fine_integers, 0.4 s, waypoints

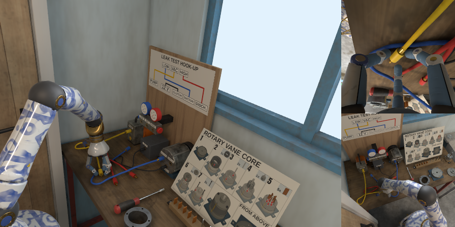R 485 126 819, 0 -21 -98, 92 -39 9, 33, tips 0 -25 147, 21 12 147, -21 12 147. Base. Camera -35 -638 1536, 72 56 -41, 65 -75 10
48482,12640,81915,24712,16210,-1754,3271,0,-2492,14675,2088,1204,14684,-2084,1199,14665,0,0,0

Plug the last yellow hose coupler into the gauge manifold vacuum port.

50348,12059,81891,24743,16146,-1757,3364,0,-2529,14717,2097,1194,14688,-2061,1250,14704,-3,-1,-1
